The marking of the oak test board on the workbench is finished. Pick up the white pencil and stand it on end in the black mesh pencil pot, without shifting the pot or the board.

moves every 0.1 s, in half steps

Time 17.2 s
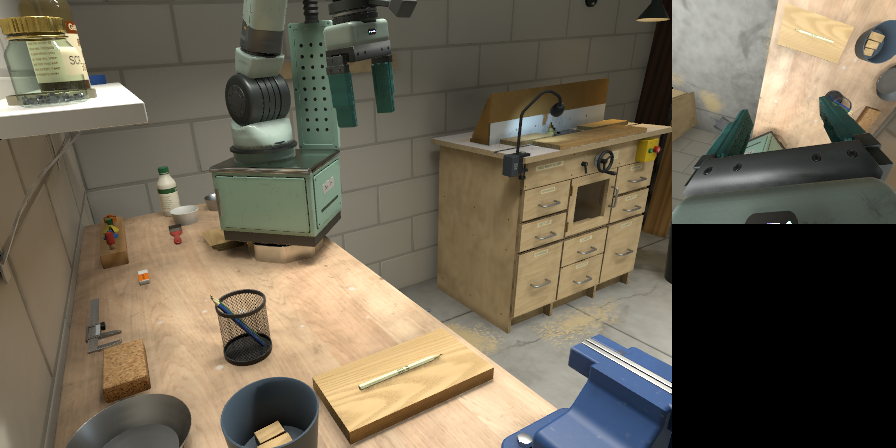C521 R511521421509600501441507419094e476434490

R500500500500500500491
R506512494500494502500
R513532483501486508483
R522558474499478512500
R529576466499470516491
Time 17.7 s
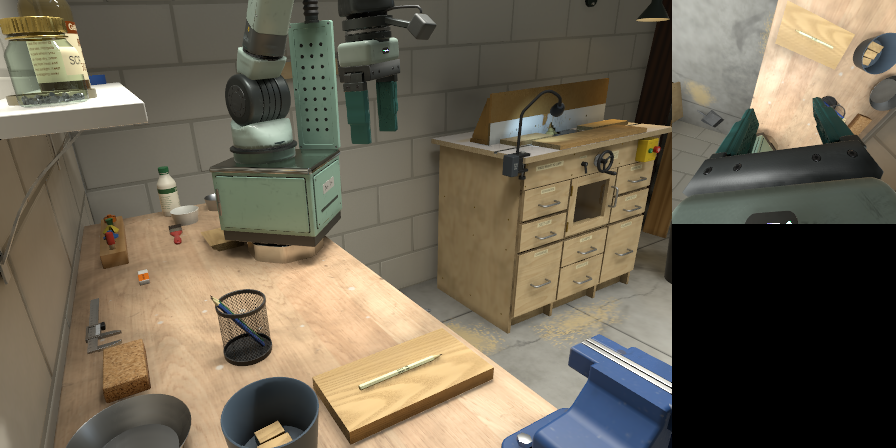C521 R515529417503600502450503413070e480437485

R531584461499466518500
R533588457500464520492
R531588459497464518500
R529590460497464518492
R527586460497464518500
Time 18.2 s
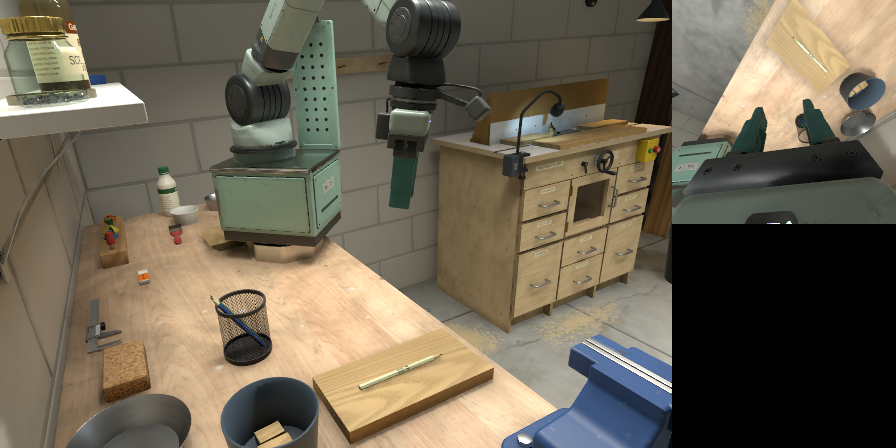C521 R523552406485599499481496402052e496453471

R527590460500464520491
R523588462499466518500
R521592462499466518492
R517590463497464518500
R515594465497464518491
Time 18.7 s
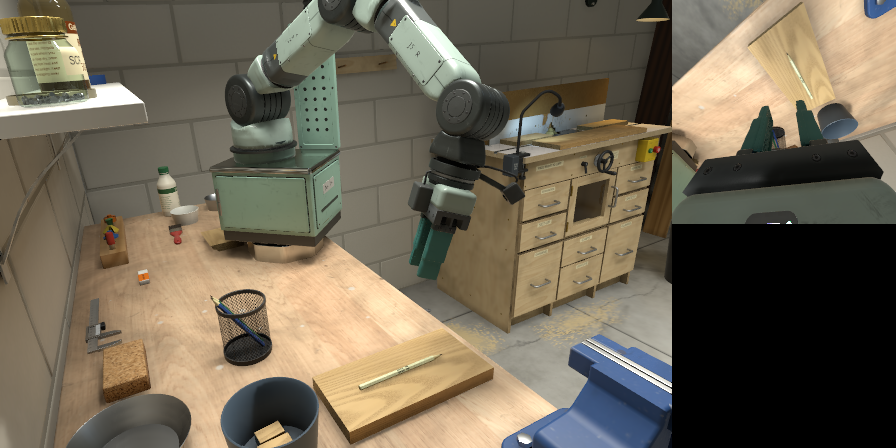C521 R528576396469595492514496401028e510475461

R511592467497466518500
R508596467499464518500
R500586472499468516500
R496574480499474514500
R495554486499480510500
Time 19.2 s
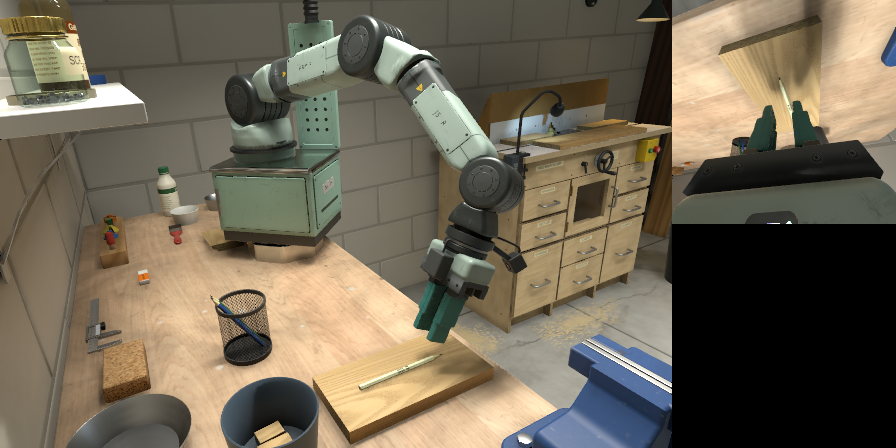C521 R529596389460590482539499408026e517497457

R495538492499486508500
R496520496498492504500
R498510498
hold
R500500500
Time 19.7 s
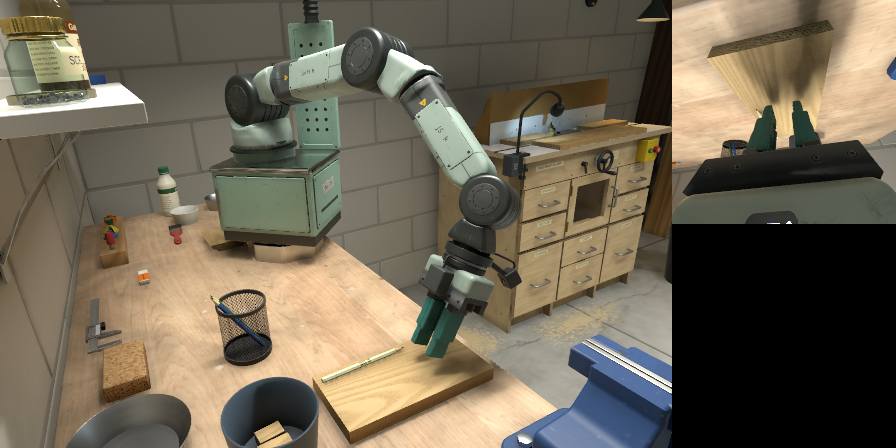C521 R528602388458588479545500411026e518502457

hold
hold
R488494505500498500500
R475490508
R459492513500498498500
R445498518502496498500
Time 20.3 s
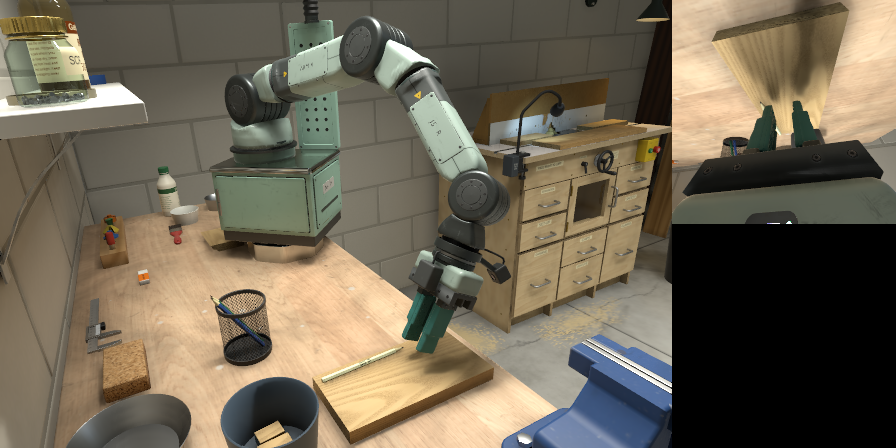C521 R523601390459588478547500412026e518496458

R445506518
R453514514502498500500
R471520510500498500500
R486522505
R496520502
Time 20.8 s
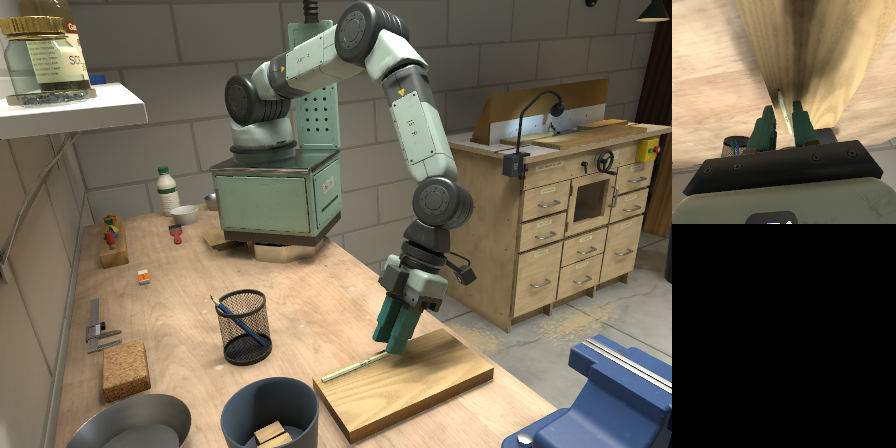C521 R514604393460589477549500413026e516492458

R500512498
R500506500
hold
hold
R502500500500500500474
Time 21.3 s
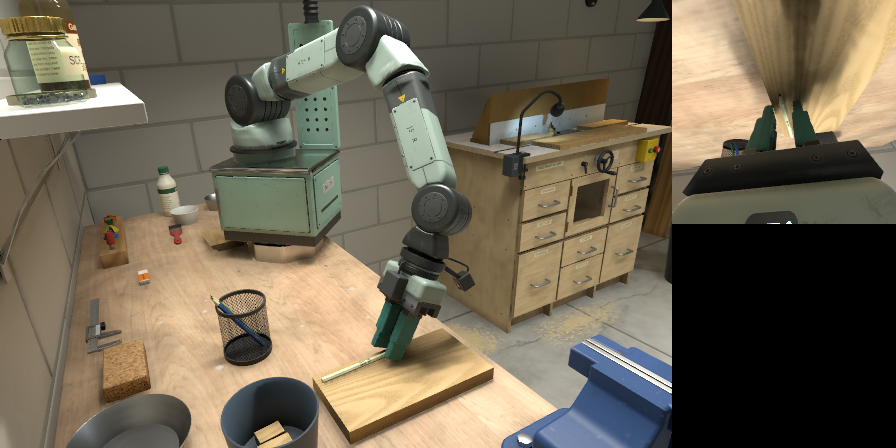C521 R513606393460589477549500413026e516494457

hold
R500500500
hold
hold
hold
R496484504506494500500
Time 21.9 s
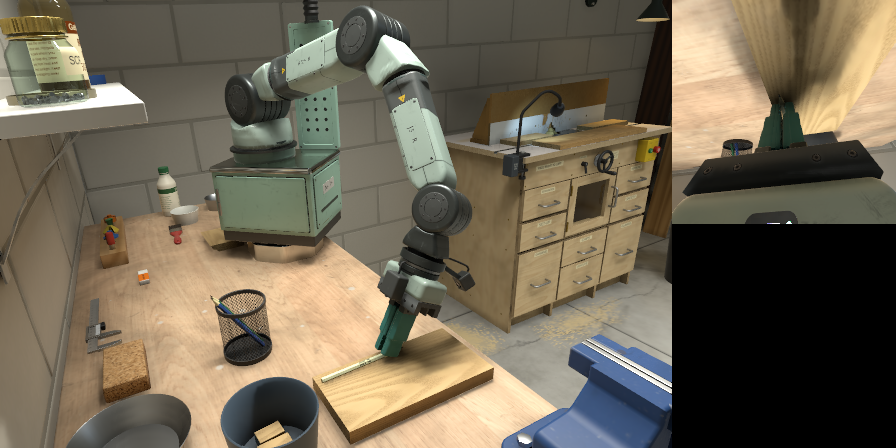C521 R513606393460589478549500413007e516494457

R493466511512488499500
R485452517520482500500
R480448524526478500500
R474446526528474500500
R470450526528472500500
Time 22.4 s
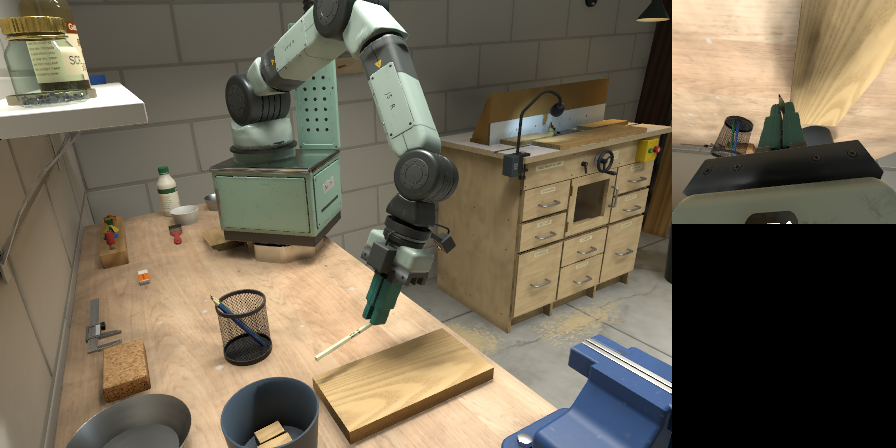C521 R509593399464592488565516426007e508480456

R468452527528472502500
R466454527530472502500
R464454527530472502500
R462454525530472502500
R462456523528474502500
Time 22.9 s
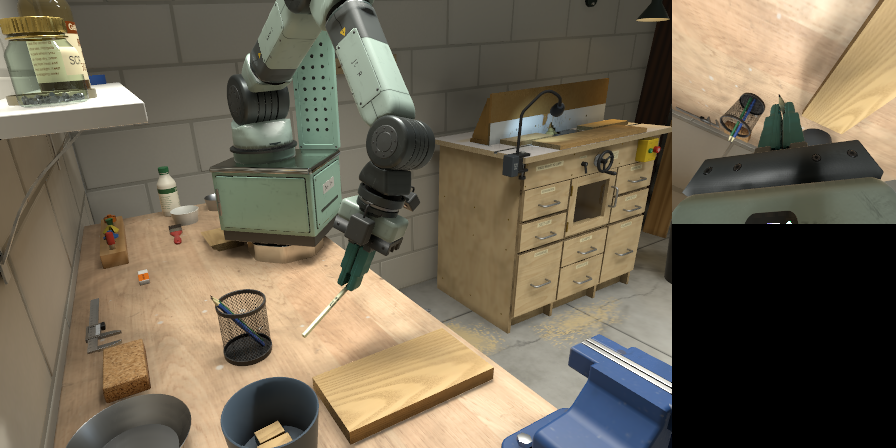C521 R500582405464593502580532449007e495469454

R460458521528474500500
R458460521528474500500
R457460519528472502500
R457462517528472502500
R457464517528474502500
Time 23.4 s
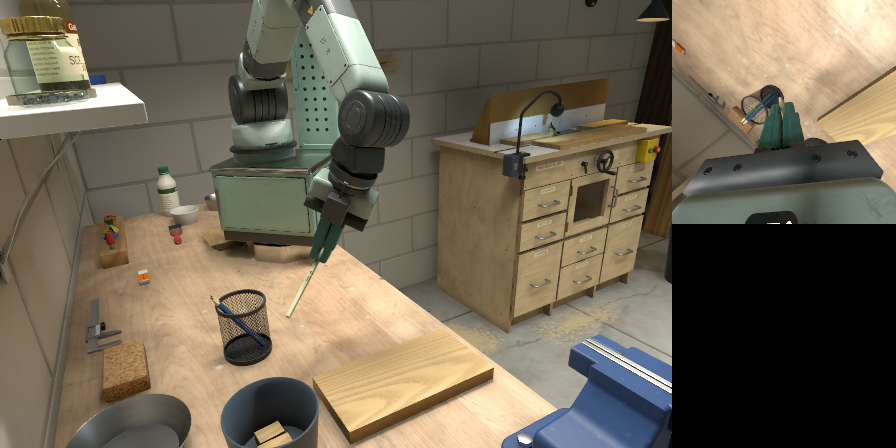C521 R488571410460590517589542482007e484462453

R455464516530472500500e461488493
R457466513530472500500e463490493
R457468511528474502500e469494494
R457470509528474502500
R457470509528472502500
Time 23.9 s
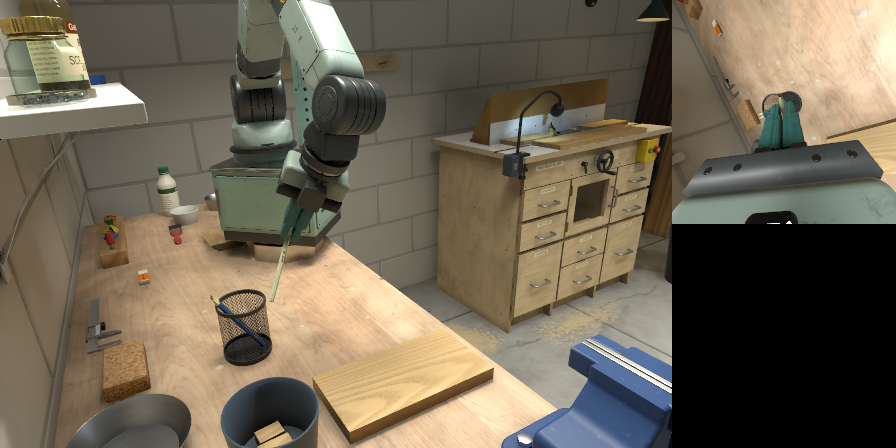C521 R477562414454584530589543516007e476460451

R456472507528472502500
R458474505528472500500
R458478503528474500500
R460480503528474502500
R460482501528472502500
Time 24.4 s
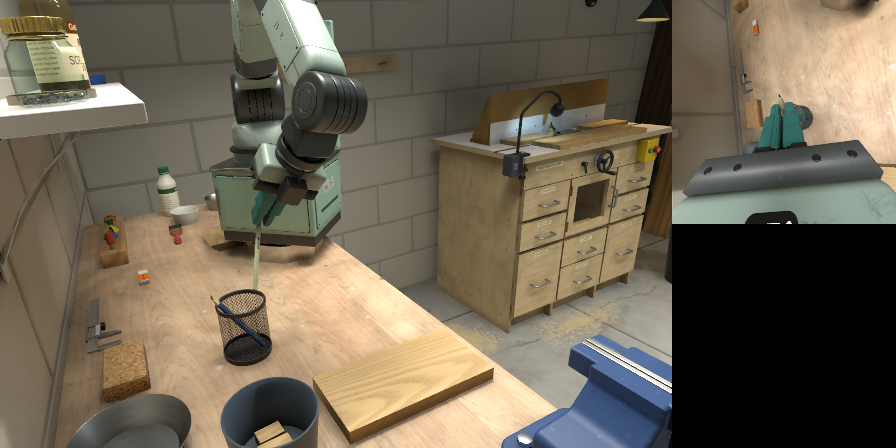C521 R466556415445575538581535548007e471460450

R462484501528472502500
R462486499528472502500
R464490499528472500500
R466492497528472500500
R466496497528472502500
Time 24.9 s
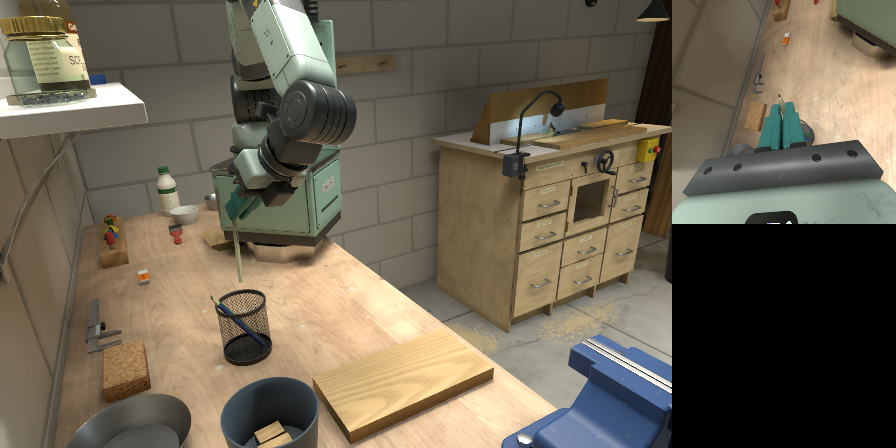C521 R456553414435564540565519574007e468462447

R467498494528474502500
R471502494526476500500
R476504496522478500500
R482506497518480501500
R488504497512486501500
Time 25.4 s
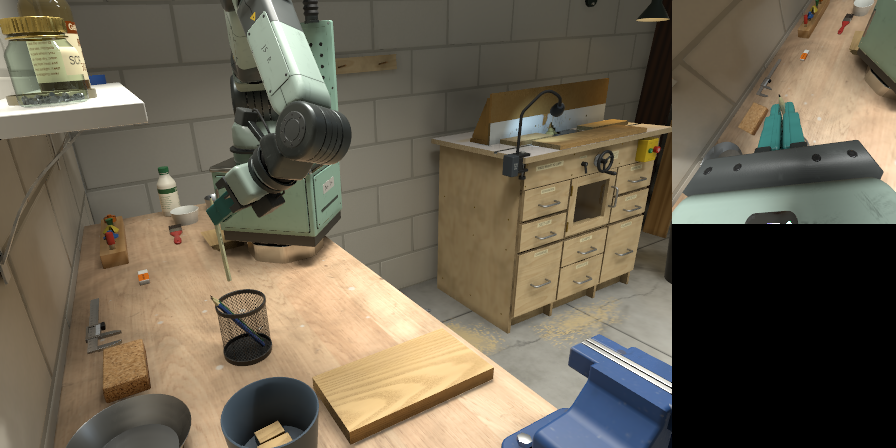C521 R450554413427556539548503588007e467465445

hold
R498500500502498500500
R500500500
hold
R500504500
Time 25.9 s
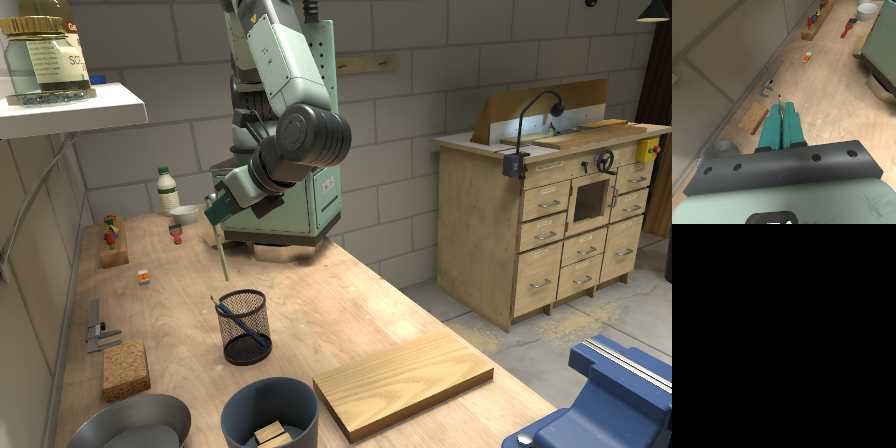C521 R449554413426555538547501589007e467465444

R502518500
R502536500
R504556498
R506570496
R508576495500500502500
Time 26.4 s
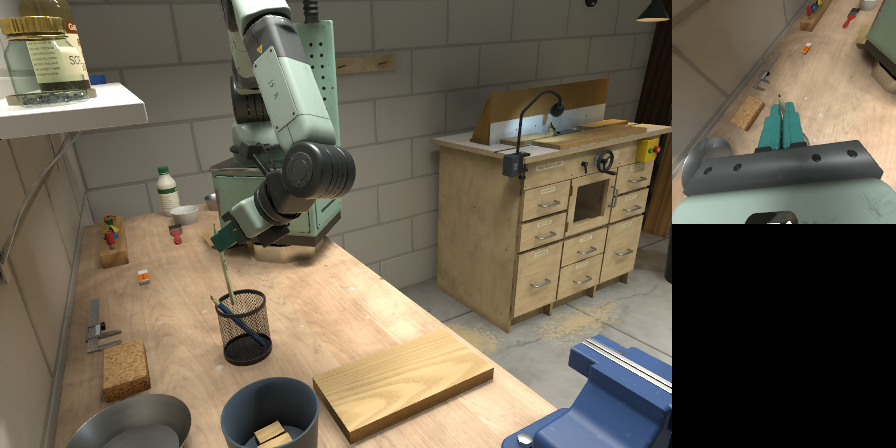C521 R450567413426555539547501588007e469473440

R506574496
R506566496
R504558498
R504544498
R504536498
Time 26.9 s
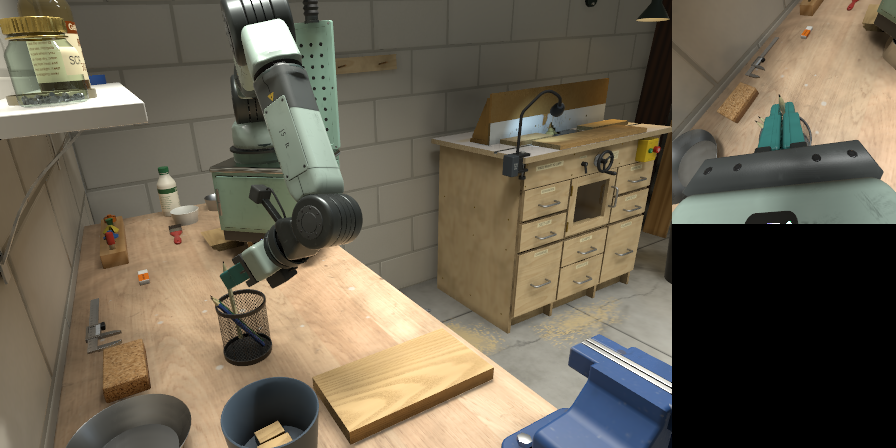C521 R451582412425554539547502588007e472485435

R504522498
R502514500
hold
hold
hold
R500500500500500500510
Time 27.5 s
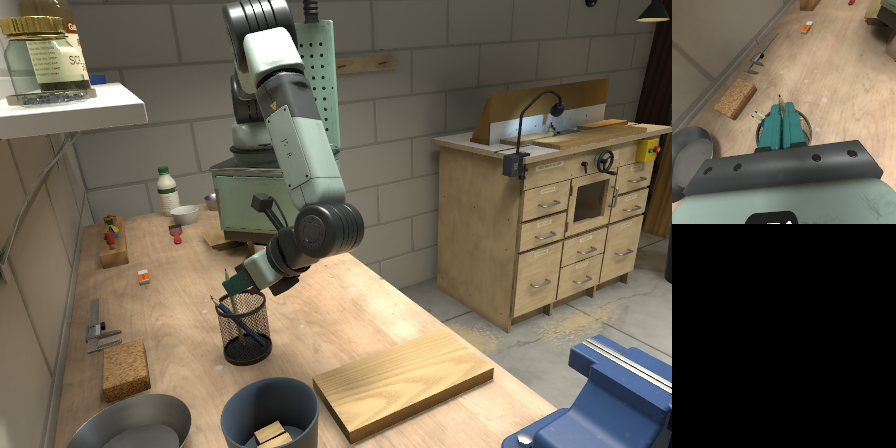C521 R452584412425554538547502588007e472488434

hold
hold
hold
R506492498
R515480491
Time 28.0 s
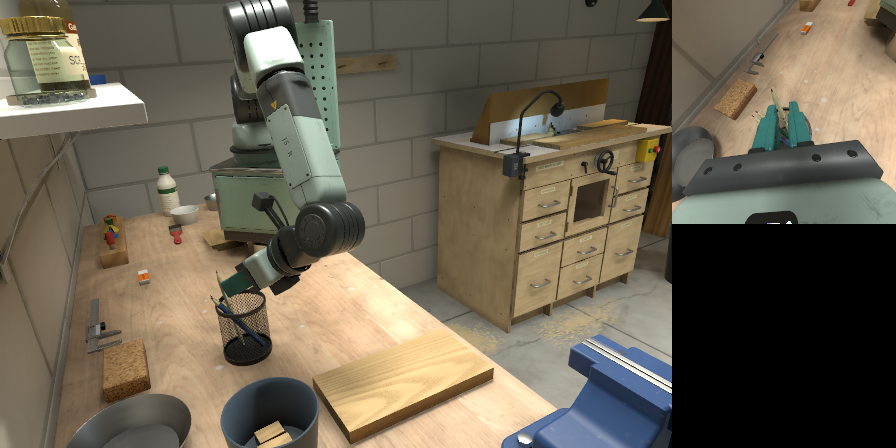C521 R453583411425554538547502588017e473488434

R531458484
R548434474
R560418469500500500540
R564414467500502500540
R556424470500502500540
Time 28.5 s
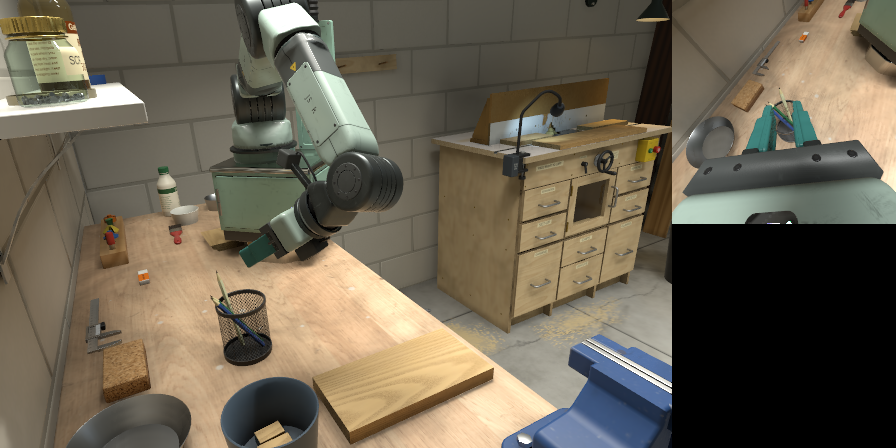C521 R466565404426555539547502588033e477483437

R548434474500500500534
R531458486
R513482493
R504496498
hold
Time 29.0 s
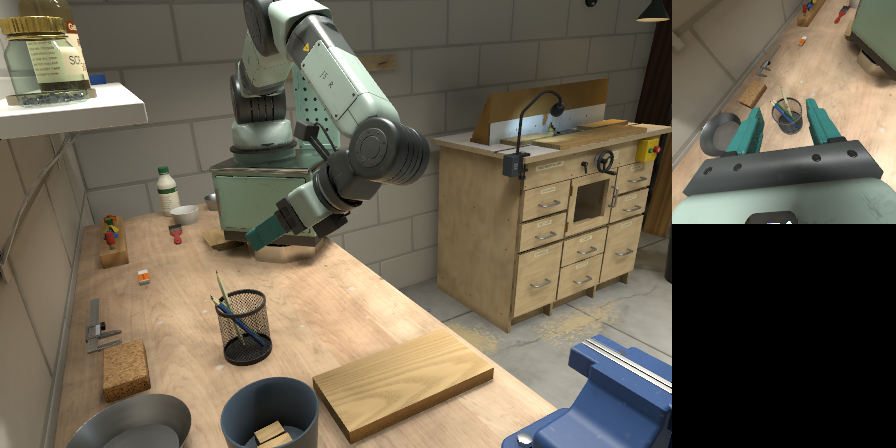C521 R472557401426555539547502588060e481482439

hold
hold
hold
hold
hold
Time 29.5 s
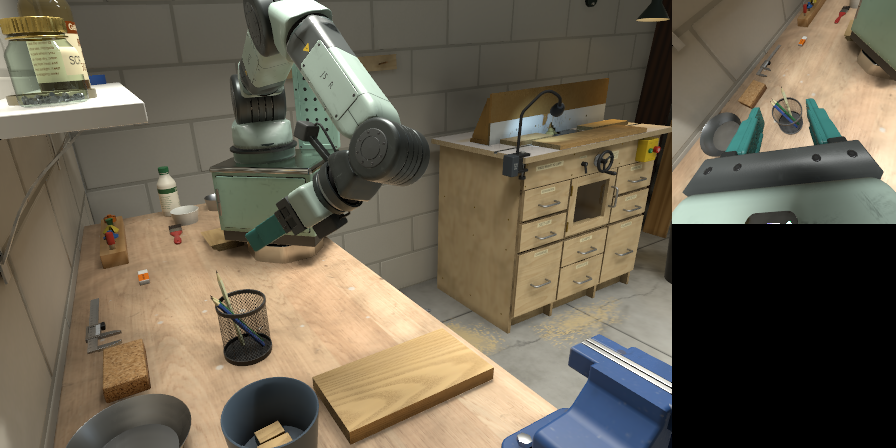C521 R472557401426555539547502588060e481482439

hold
hold
hold
hold
hold
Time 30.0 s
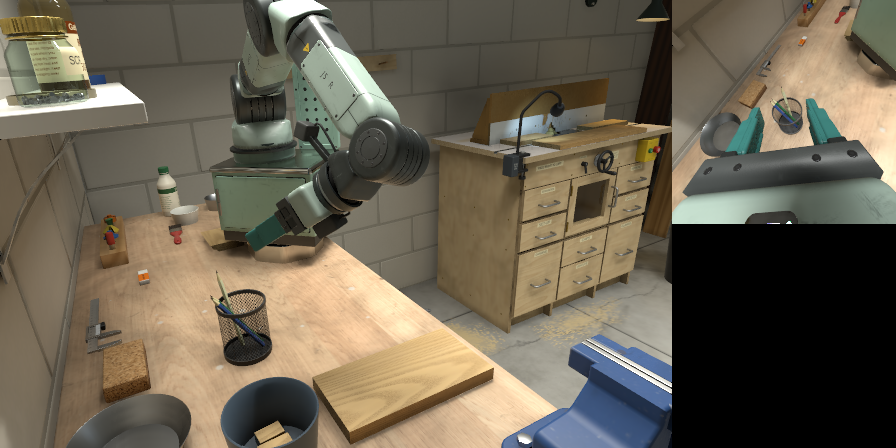C521 R472557401426555539547502588060e481482439

done
